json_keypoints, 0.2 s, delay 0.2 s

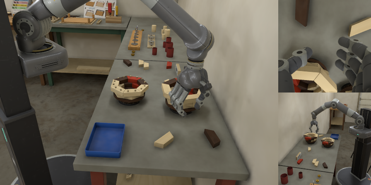R 417 -574 122, 2 0 -100, -91 42 -2, 55, tips 0 -40 175, 30 38 178, 0 38 178, -30 38 178. Base. Camera -254 -986 610, 60 63 -49, 74 -67 3
{"arm": {"points": [414.4, -573.6, 241.5, 451.4, -589.8, 122.5, 383.1, -558.5, 120.7], "thumb": [0.0, -40.4, 175.5], "index": [30.3, 38.0, 177.7], "middle": [0.0, 38.0, 177.8], "ring": [-30.3, 38.4, 177.8]}, "base": [0.0, 0.0, 0.000]}

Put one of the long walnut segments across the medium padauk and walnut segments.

{"arm": {"points": [433.7, -648.4, 205.7, 470.0, -671.0, 87.3, 405.9, -631.2, 84.2], "thumb": [0.0, -40.3, 175.5], "index": [30.3, 38.1, 177.7], "middle": [0.0, 37.9, 177.7], "ring": [-30.3, 38.7, 177.8]}}
